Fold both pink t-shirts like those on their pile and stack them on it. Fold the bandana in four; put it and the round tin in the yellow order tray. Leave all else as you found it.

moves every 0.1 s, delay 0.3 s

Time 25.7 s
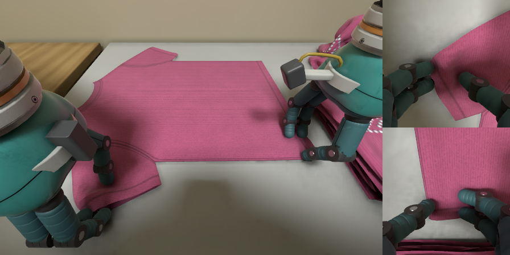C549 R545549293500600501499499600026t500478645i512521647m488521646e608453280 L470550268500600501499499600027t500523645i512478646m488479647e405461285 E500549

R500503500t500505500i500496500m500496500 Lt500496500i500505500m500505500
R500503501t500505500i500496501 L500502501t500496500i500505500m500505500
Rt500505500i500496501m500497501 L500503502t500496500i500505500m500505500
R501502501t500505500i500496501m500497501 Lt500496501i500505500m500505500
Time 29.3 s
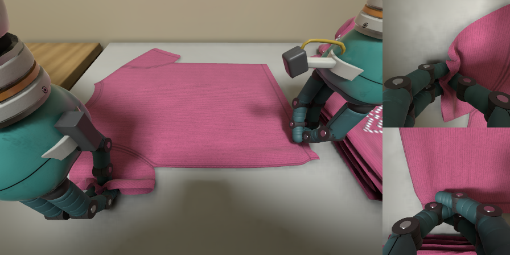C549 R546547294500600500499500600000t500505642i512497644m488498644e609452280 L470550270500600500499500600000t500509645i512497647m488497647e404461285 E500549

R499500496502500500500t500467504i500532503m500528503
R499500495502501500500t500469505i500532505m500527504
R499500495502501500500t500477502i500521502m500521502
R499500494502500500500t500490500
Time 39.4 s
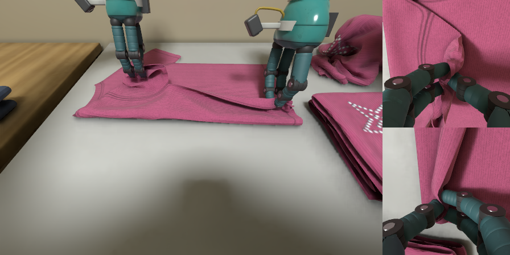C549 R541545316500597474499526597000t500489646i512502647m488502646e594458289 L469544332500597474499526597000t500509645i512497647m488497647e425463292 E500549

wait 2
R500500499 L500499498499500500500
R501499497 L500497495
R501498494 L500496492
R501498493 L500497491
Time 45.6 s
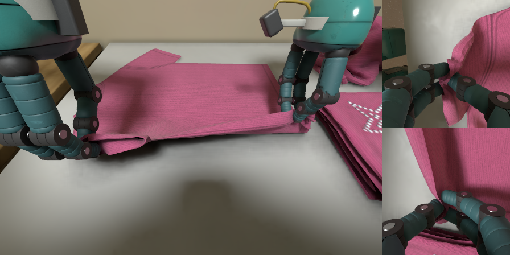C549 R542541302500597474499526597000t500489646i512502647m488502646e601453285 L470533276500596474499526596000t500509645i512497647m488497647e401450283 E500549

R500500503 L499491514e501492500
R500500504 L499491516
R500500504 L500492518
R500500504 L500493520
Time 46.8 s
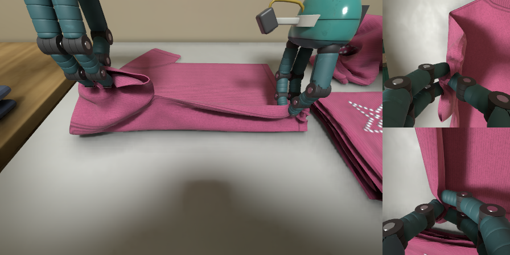C549 R542541306500597474499526597000t500489646i512502647m488502646e600454286 L469525298500596474499526596000t500509645i512497647m488497647e404446284 E500549

R500502503 L500508522
R500502503 L500509521
R500503503 L500511519
R500503503 L500513518
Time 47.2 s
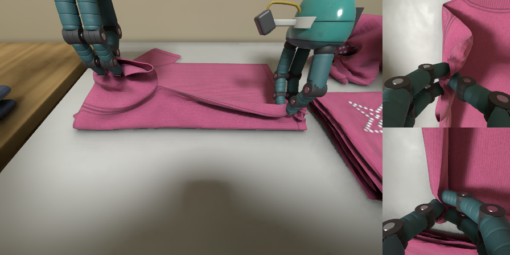C549 R542542308500597474499526597000t500489646i512502647m488502646e599455286 L469527308500596473499527596000t500509645i512497647m488497647e407449286 E500549

R500503503 L500513517
R500503502 L500515515
R500504502 L500516513
R500503502 L500516511
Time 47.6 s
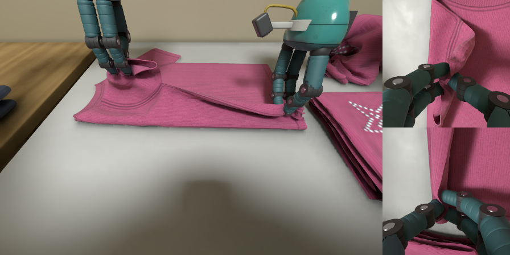C549 R542543309500597474499526597000t500489646i512502647m488502646e598456287 L469532316500596474499526596000t500509645i512497647m488497647e412453289 E500549

R500502502 L500514509
R500502502 L500513506
R500503501 L500511504
R500502501 L500509503
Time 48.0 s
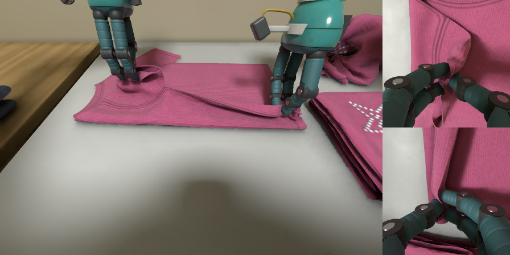C549 R542544310500597474499526597000t500489646i512502647m488502646e598457287 L469539322500596474499526596000t500509645i512497647m488497647e416457290 E500549

R500501501 L500507502
L500504501
hold
hold
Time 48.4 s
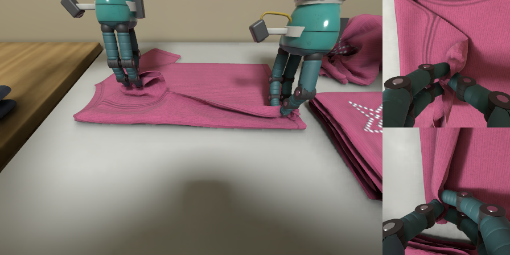C549 R542545311500597474499526597000t500489646i512502647m488502646e597457287 L469543323500597474499526597000t500509645i512497647m488497647e418461291 E500549

R500500501t500530482i500477486m500477487 L500500501t500472483i500522487m500522487
R500500503t500519489i500488492m500489493 L500500503t500483490i500511492m500511492
R500499504t500497497i500511498m500511499 L500499504t500505499i500490499m500489499
R501499504t500481500i500520500m500520500 L500499504t500521501i500475500m500475500
R501499504t500477501i500528500m500528501 L500498504t500525502i500474501m500474501
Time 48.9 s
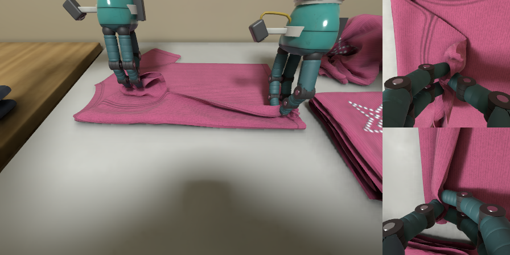C549 R542545311500597474499526597000t500489646i512502647m488502647e597458287 L469544324500597474499526597000t500509645i512496647m488497647e418461291 E500549

R500499504m500524501 L500499504i500479501m500479501
R500499504t500492500i500512500m500513500 L500499504t500508500i500491500m500491500
R500499504t500499500m500504500 L500499504i500498500
R500499504 L500499504
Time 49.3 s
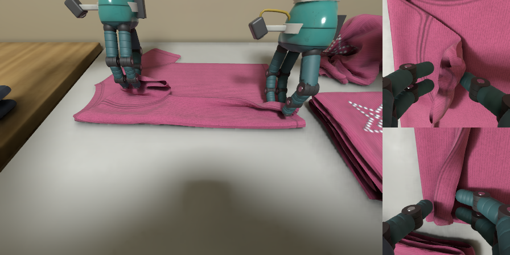C549 R543545313500597474499526597034t500472645i512524646m488523647e597458288 L469544326500597474499526597036t500528646i512474647m488475647e419462291 E500549

R500499505 L500499504
R500499505 L500499504
R500499504 L500499504
R500498504e497496501 L500499504
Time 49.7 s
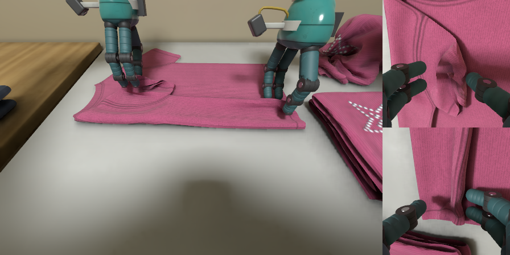C549 R542545315500597474499526597045t500468645i512531646m488531647e596458288 L468543327500597474499526597045t500532645i512469647m488469647e421462292 E500549

R500498504 L500499504
R499499504 L500499504
R499500503 L500500503
hold
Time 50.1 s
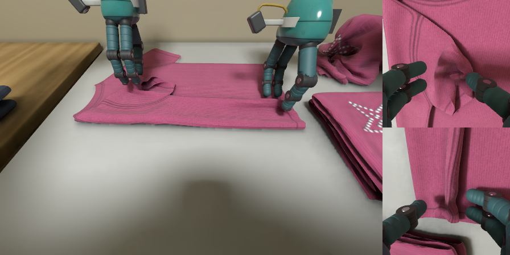C549 R543544316500597474499526597045t500469645i512531646m488531647e595458289 L469543329500597474499526597045t500532645i512469647m488469647e422462292 E500549

hold
R501500500
hold
hold
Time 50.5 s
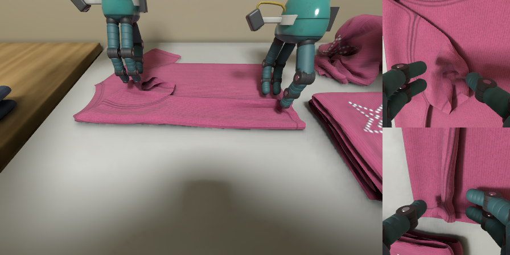C549 R542544318500597474499526597045t500469645i512531646m488531647e594457289 L468543330500597474499526597045t500532645i512469647m488469647e423462292 E500549

hold
R500499501 L500494504501501500500
R500497502501500500500 L500487509502502499500
R499496503 L500481513504504499500
R500496504501500500500 L499479514505505499500
R500495504502500500500 L499482514504506499500
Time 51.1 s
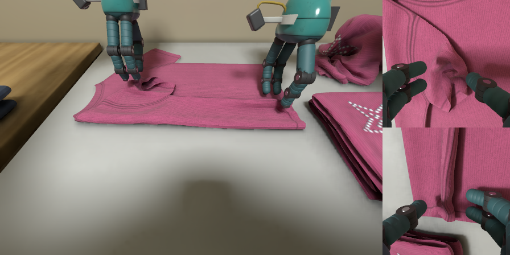C549 R542543318500597474499526597045t500469645i512531646m488531647e594457289 L469541332500597475500525597045t500532645i512469647m488469647e423462292 E500549

R500493505 L499487513504508499500
R500492506502500500500 L499491511503511499500
R500492507502500500500 L498493510501514499500
R500492508503500500500 L499494511501516499500
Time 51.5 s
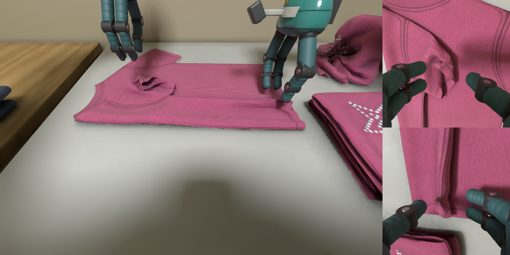C549 R542541320500597476499524597045t500469645i512531646m488531647e594456289 L468533338500598481509519598045t500532645i512469647m488469647e423457292 E500549

R500491509503500500500 L500494512501517498500
R500491509503500500500 L499494512501518498500
R500492509503500500500 L498494512501519499500
R499493510 L498495511501519499500
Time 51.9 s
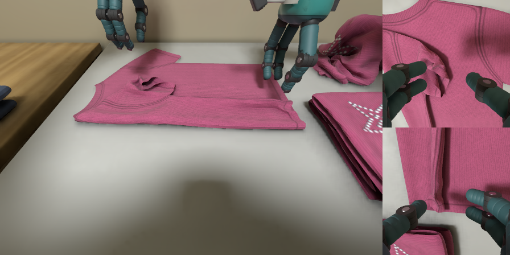C549 R542538323500598480499520598045t500469645i512531646m488531647e594454289 L468530343498599484530516594045t500532645i512469647m488469647e426456293 E500549

R500493511502500500500 L498495510501519498500
R500493511502500500500 L499495510501519498500
R500493511502500500500 L499495510501518499500
R500494510502500500500 L498496509502518499500
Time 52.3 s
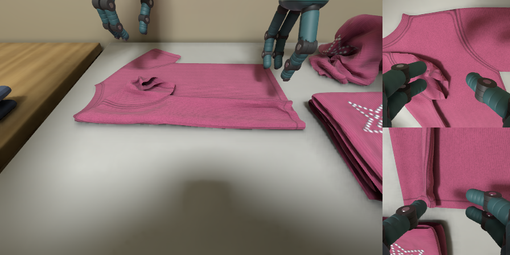C549 R542534327500599483499517599045t500469645i512531646m488531647e594453289 L467528348497599486555514582045t500532645i512469647m488469647e430456294 E500549

R500494511502500500500 L498497509502519498500
R501493511503500500500 L498496508501519498500
R501493511 L499497508501519499500
R501494512502500500500 L498497507501518499500
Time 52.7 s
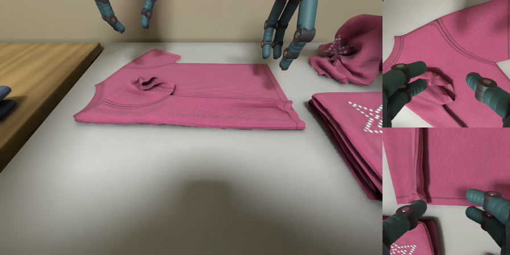C549 R542531332500599486499514599045t500469645i512531646m488531647e592452289 L466526352495599489576511564045t500532645i512469647m488469647e433456294 E500549

R500494512502500500500e494495502 L498497507501518498500
R500494512503500500500 L498498506501518498500
R500494512 L498498506501519498500
R501496512502500500500 L498499505501519499500
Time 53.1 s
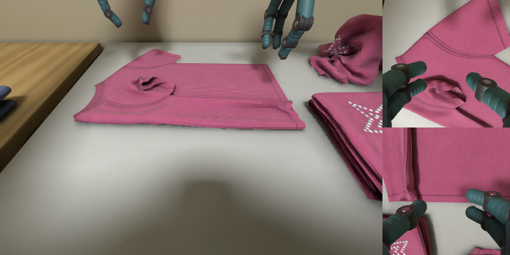C549 R542529337500599489499511599045t500469645i512531646m488531647e591451290 L465524355495600491591508540045t500532645i512469647m488469647e435456294 E500549

R501495513502500500500 L498498505501519499500
R501495513502500500500 L497498504501518498500
R500496512502500500500 L497499503501518498500
R500496513503500500500 L497500503501518498500
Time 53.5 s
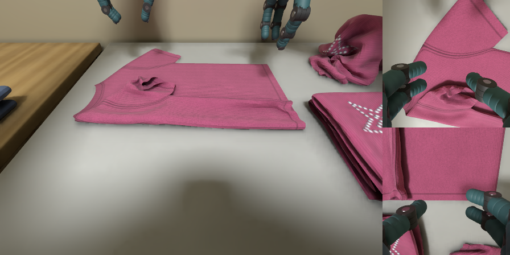C549 R543526342500600493499507600045t500469645i512531646m488531647e589450291 L464524358496600494599505512045t500532645i512469647m488469647e436456294 E500549

R501496513 L498499503501518499500
R502497512502500500500 L498499502501516499500
R501498511502500500500 L498500501501515498500
R500498510502500500500 L497500501501513499500
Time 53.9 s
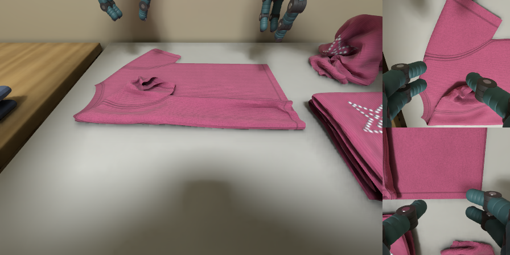C549 R543524348500600496500504600045t500469645i512531646m488531647e586450292 L463523360497600497599502485045t500532645i512469647m488469647e434456294 E500549

R500498509 L498500501501512499500
R501498508501500500500 L499500501501510499500
R501499506502500500500 L499500500500508499500
R500499505 L499500500500507499500
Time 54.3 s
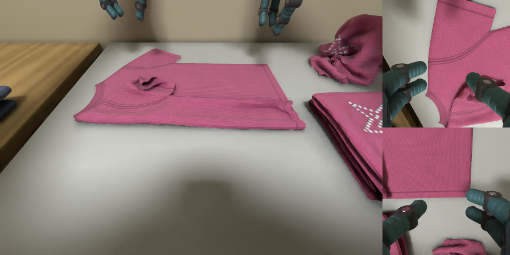C549 R543523353500600498499502600045t500469645i512531646m488531647e584451293 L462523360499600499593501464045t500532645i512470647m488469647e432456294 E500549

R500499504 L499500500501506500500
hold
R500500501 L500499500500501500500
L500499500
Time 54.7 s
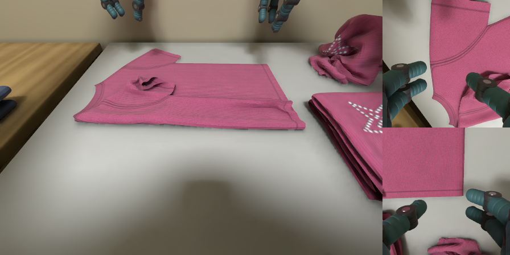C549 R543523355500600500500500600045t500469645i512531646m488531647e582451293 L462523360500600499588500453045t500532645i512470647m488469647e430456294 E500549

hold
R500502500 L500502500
R500512499499500500500e505517504 L500512500499500500500e497508504
R500524498498500500500e513540508 L500525499498500500500e489519510
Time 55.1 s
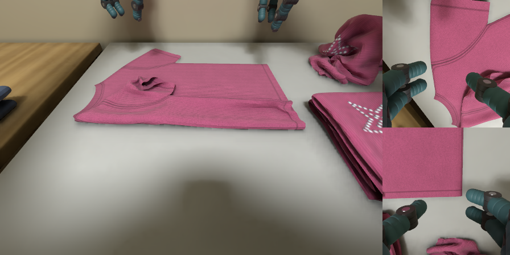C549 R543523356500600500500500600045t500469645i512531646m488531647e582451293 L462523360500600500587500451045t500532645i512470647m488469647e430456294 E500549

R501533498497500499500e517555511 L500533499497500500500e482529514
R501527501e517554510 L500527501e479528513
R500520501501500500500e515548507 L500519501e480526510
R500515501e512543505 L500514501502500500500e483524508
